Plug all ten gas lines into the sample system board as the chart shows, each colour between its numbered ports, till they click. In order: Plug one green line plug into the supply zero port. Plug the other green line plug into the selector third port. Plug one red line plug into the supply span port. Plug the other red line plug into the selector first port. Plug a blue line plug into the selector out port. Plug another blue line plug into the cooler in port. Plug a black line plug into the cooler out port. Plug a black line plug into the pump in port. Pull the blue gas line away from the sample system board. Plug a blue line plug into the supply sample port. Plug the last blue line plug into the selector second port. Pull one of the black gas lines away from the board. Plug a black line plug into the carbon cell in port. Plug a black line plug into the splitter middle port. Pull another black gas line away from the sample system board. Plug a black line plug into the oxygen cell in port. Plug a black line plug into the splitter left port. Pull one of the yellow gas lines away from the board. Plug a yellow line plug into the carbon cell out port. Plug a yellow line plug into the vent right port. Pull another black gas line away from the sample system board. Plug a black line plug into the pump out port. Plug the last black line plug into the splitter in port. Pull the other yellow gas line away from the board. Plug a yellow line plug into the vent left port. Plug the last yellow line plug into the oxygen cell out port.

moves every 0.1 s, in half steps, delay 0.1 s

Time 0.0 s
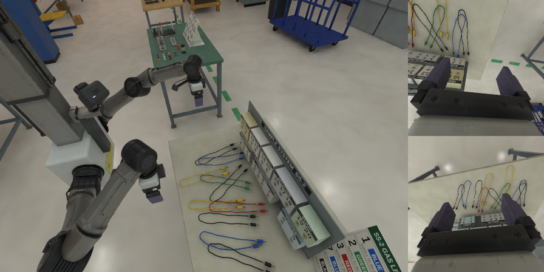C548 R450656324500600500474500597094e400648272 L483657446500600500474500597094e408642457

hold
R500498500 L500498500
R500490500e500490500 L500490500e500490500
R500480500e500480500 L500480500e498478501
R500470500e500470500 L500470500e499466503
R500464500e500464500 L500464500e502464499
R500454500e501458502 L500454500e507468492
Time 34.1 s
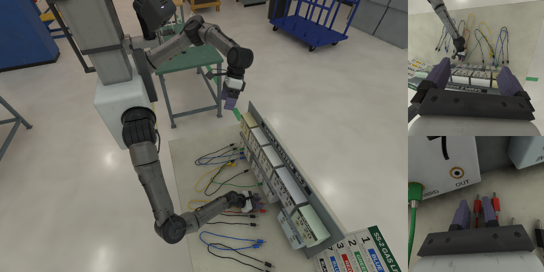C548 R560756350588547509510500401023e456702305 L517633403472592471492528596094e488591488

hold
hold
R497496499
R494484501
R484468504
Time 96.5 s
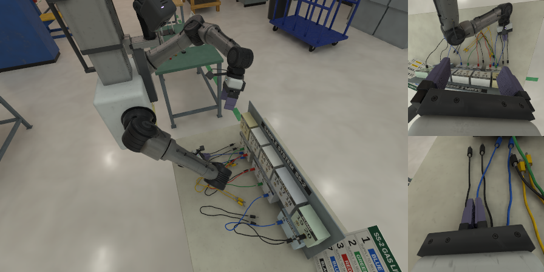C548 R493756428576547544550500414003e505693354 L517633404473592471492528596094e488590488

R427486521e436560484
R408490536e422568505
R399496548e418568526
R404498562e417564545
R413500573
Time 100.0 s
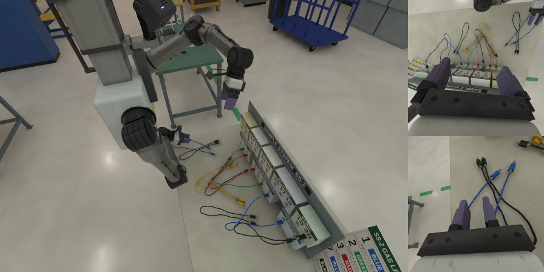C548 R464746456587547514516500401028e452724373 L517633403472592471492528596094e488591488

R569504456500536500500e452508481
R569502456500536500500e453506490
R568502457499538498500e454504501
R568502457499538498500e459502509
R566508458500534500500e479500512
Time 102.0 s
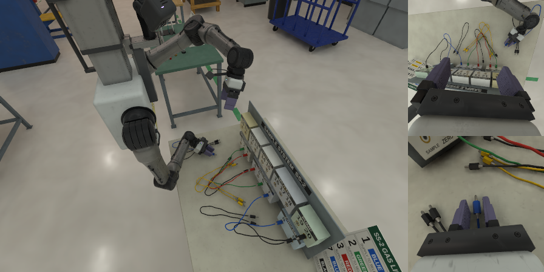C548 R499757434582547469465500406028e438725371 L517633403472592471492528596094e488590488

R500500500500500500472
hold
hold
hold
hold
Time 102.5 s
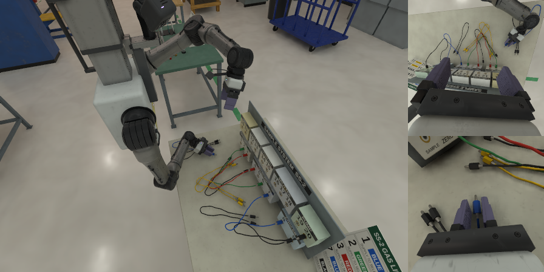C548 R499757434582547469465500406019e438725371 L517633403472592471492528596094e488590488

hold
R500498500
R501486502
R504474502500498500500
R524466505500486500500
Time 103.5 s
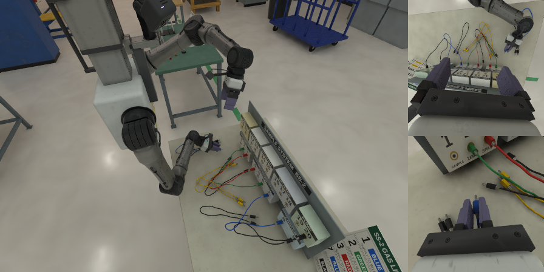C548 R512747436588547491490500400015e447725363 L517633404472592471492528596094e488590488

R561476507500466500500
R560476508500466500500
R560478508500466500500
R560484508500470500500
R549494509500482500500
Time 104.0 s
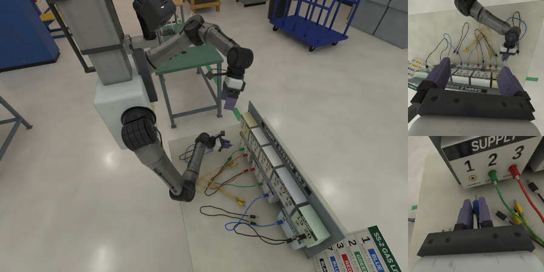C548 R528741438586547518521499402015e462721352 L517633403473592471492528596094e488590488

R534502508
R517506506
hold
hold
hold
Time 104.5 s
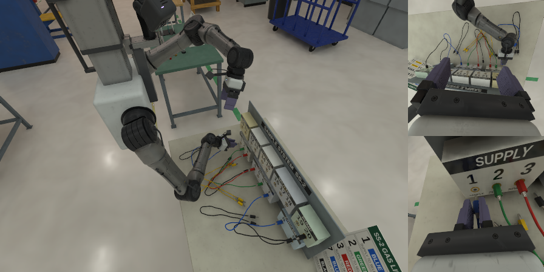C548 R534741439585547523526500403015e468718351 L517633403472592471492528596094e488590488

hold
hold
R515500505
R530500508
R533498509
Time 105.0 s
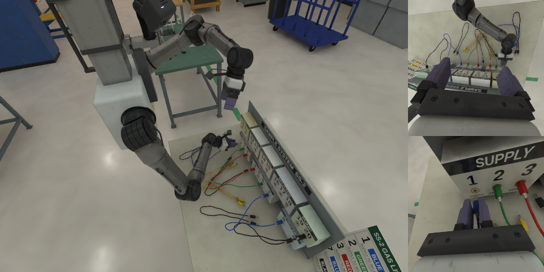C548 R536741440585547523526500403015e469718352 L516633403472592471492528596094e488590488

R525498507
R522498506
R526496506
R526494506
R529492507
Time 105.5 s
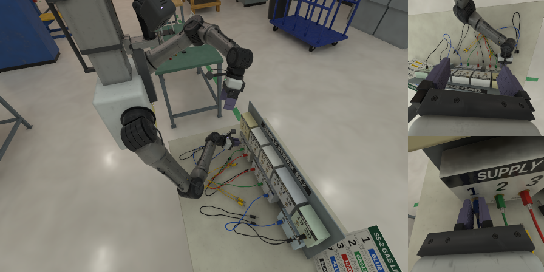C548 R541741441585548523526500403015e473717354 L516633403472592471492528596094e488590488

R530492508
R524492505502500496500
R516494505
R510496501
R508496502
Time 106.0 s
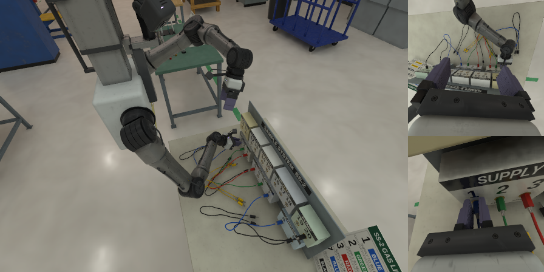C548 R542741441584548523526500403015e474716355 L516633403472592471492528596094e488590488

hold
hold
Re519492496
Re546476488
Re564464487
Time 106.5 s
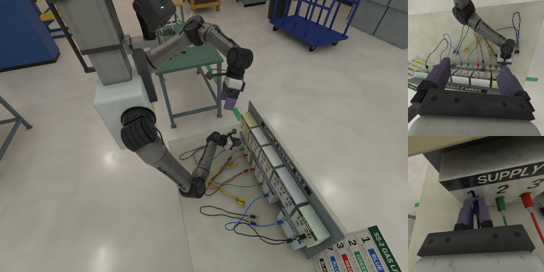C548 R542741441585548523526500403015e475716354 L516633403472592471492528596094e488590488

Re568458489
Re567456492
Re565454497
Re563452501
Re560450508
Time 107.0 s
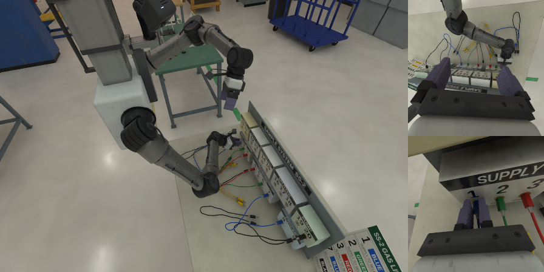C548 R542741441585548523526500403015e491706351 L516633403472592471492528596094e488590488

Re557448511
Re555448515
Re548450516
hold
hold
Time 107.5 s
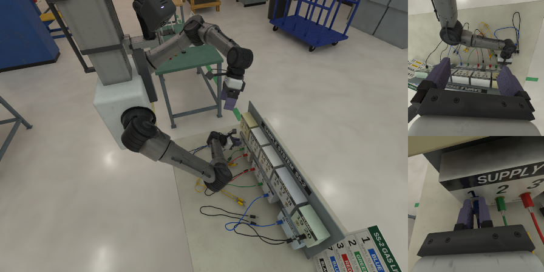C548 R542741441585548523526500403015e505693353 L516633403472592471492528596094e488590488

hold
hold
R503498501501500497510
R499500498501500497507
hold
hold
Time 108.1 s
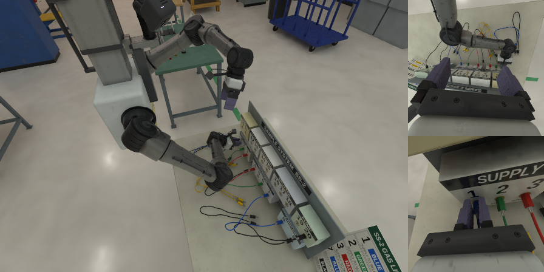C548 R542741441585547523526500403015e506692353 L517633404472592471492528596094e488590488

hold
R497498499500500500506
R490486499
R479472496
R460472498500504500500e502500499
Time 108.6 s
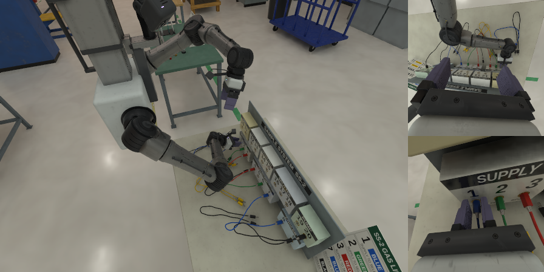C548 R541740441585547523526500403022e506692353 L517633404472592471492528596094e488590488

R437484503500506500500e493512511
R411502514500508500500
R395518518500510500500
R389526519500512500500
R389526519500512500500
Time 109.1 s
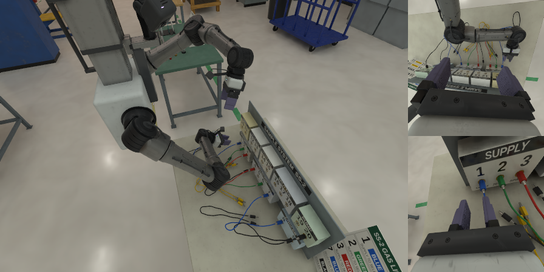C548 R523738443586547518521500402028e501698357 L517633403472592471492528596094e488590488

R391526518500510500500
R391526518500510500500
R401528517500510500500
R418530517500508500500
R453534511e447530516
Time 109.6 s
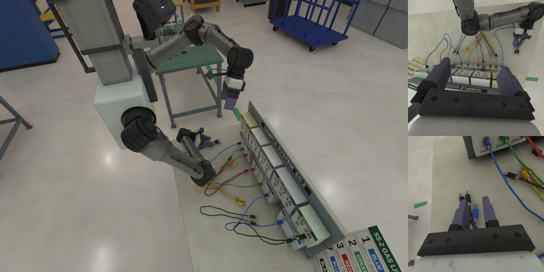C548 R494745448588547510511500401028e485711369 L516633404472592471492528596094e488590488

R484534504e462520501
R500522500
R503508501500500500500
hold
hold
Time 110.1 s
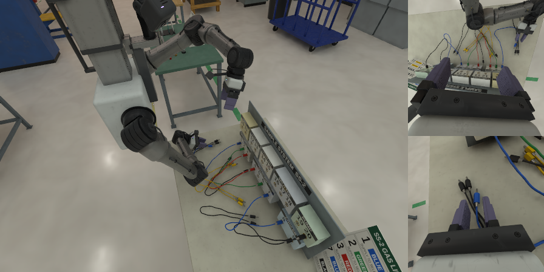C548 R488751450588547508509500400028e478715372 L517633403472592471492528596094e488590488

R514506501500508500500
R529514502500514500500
R536518507500514500500
R535518505500512500500
R524514502500508500500
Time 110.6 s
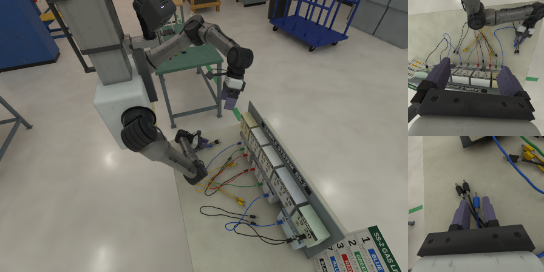C548 R493754450588547502502500400028e477715374 L517633404472592471492528596094e488590488

R508508502
R500504500
hold
hold
hold
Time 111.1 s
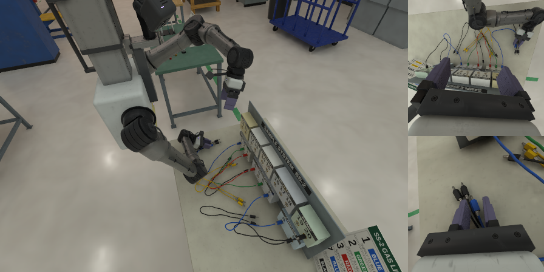C548 R496756451588547498498500400028e477715375 L517633403472592471492528596094e488590488

hold
hold
R500488500
R500478500
R507478501
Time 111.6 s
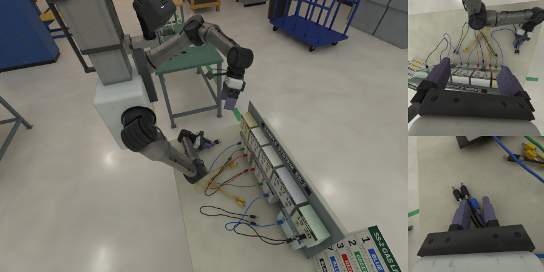C548 R496755451588547498498500400028e477715375 L517633403472592471492528596094e488590488

R513490502
R510508501
R501522502
R496520500
R497512499
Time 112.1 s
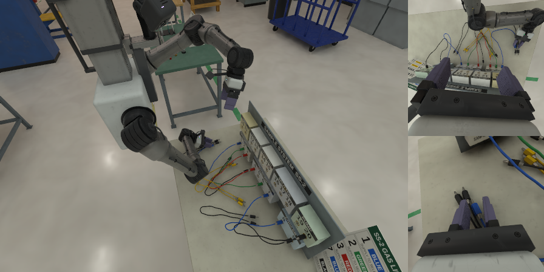C548 R498754451588547498498500400028e478714375 L517633403473592471492528596094e488590488

hold
hold
R500500500500500500472
hold
hold
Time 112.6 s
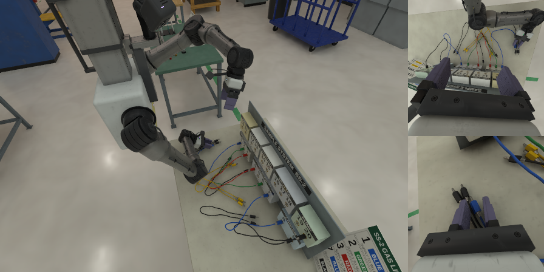C548 R497756451588547498498500400028e477715375 L517633403472592471492528596094e488590488

hold
hold
hold
hold
hold
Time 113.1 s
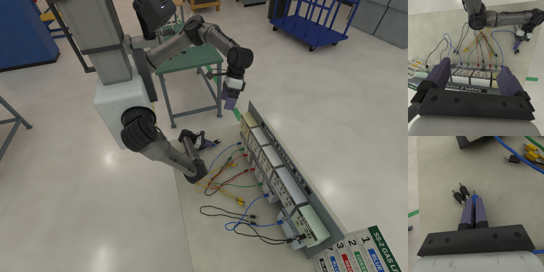C548 R497756451588547498498500400005e477715375 L517633403472592471492528596094e488590488

hold
hold
R500500500498500501523
hold
R500500500500500500500
hold
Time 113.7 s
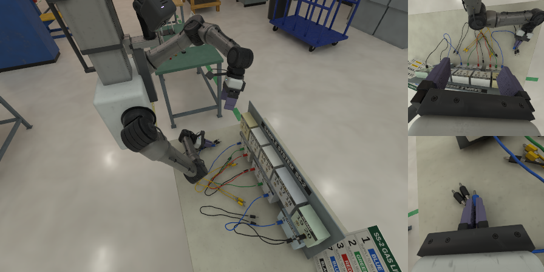C548 R497756451588547498498500400008e477715375 L517633404472592471492528596094e488590488

hold
hold
R498496501
R494486501
R491480500
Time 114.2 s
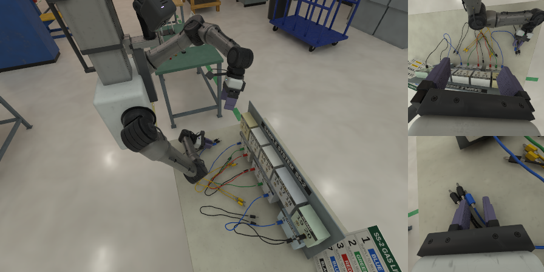C548 R497756451588547498498500400028e477715375 L517633403472592471492528596094e488590488

R491478500
R493482499
hold
hold
hold
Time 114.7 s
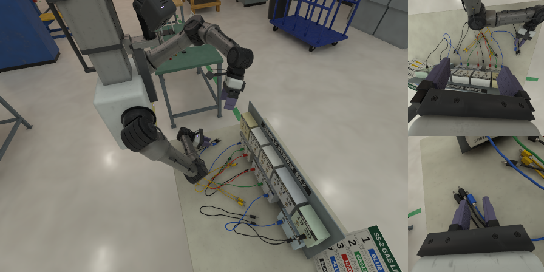C548 R495751451588547498498500400028e478714375 L517633403472592471492528596094e488590488

R500500500500500500496
hold
hold
hold
R496500498500494500500
R489502493500482500500
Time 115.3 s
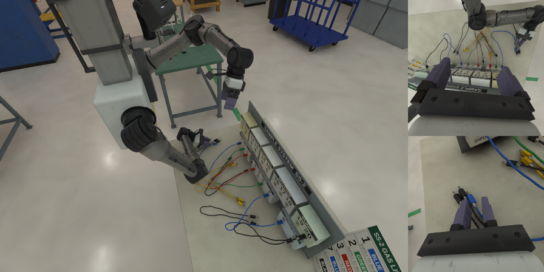C548 R495751451588547499498500400024e478714375 L517633404472592471492528596094e488590488

R486504487500470500500
R483504482500464500500
R481502483500462500500
R479502484500462500500e533482456
R478504485500462500500e534480458
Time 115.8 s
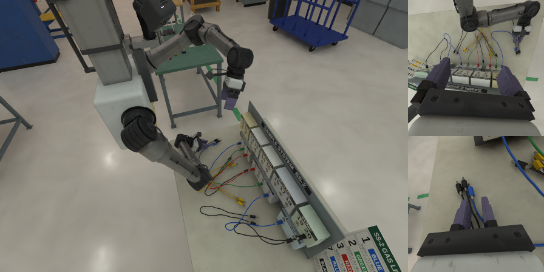C548 R491752448585547524527500404024e483712365 L517633403472592471492528596094e488590488

R479506484500464500500e530480460
R482512485500472500500
R487522489500486500500
R492526493
R495518498
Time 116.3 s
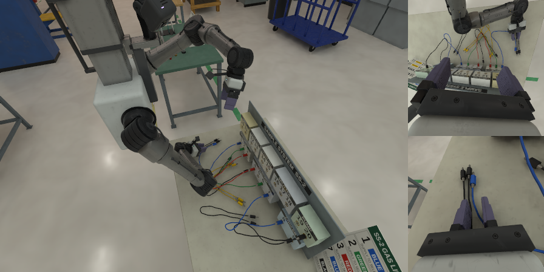C548 R486755444577547543549500413024e488709356 L517633403473592471492528596094e488591488

hold
R499506498498498501476
hold
R499506498498500501500
hold
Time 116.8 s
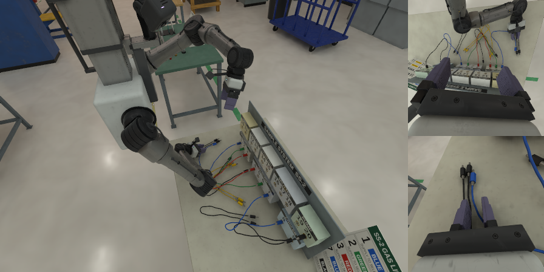C548 R486756444577546544549500413023e487709356 L517633404473592471492528596094e488591488

hold
hold
hold
hold
R501506493
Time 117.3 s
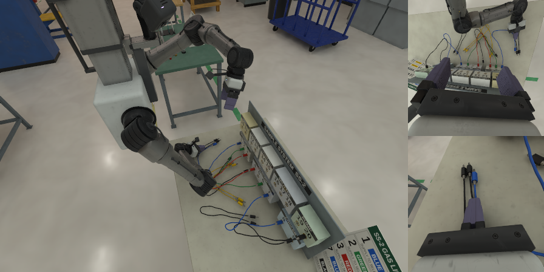C548 R486756444577546544549501413000e487709356 L517633404472592471492528596094e488591488

R498498480
R493492467
R489492460
R489494465500500500528
R494498478
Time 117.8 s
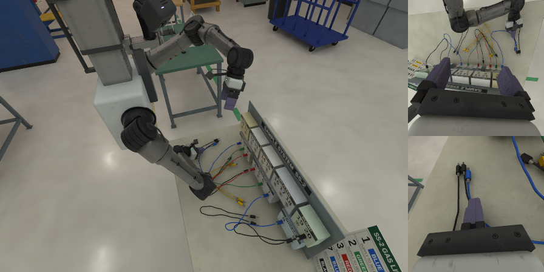C548 R484755438577547543549500413000e487709351 L517633403472592471492528596094e488591488

hold
hold
hold
hold
hold
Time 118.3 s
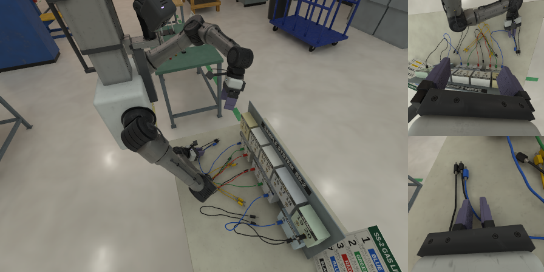C548 R483755436577547543549500413023e487708349 L517633404472592471492528596094e488591488

hold
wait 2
R507496508500502500500
R516494516
R530494529500502500500
R540498537500504500500
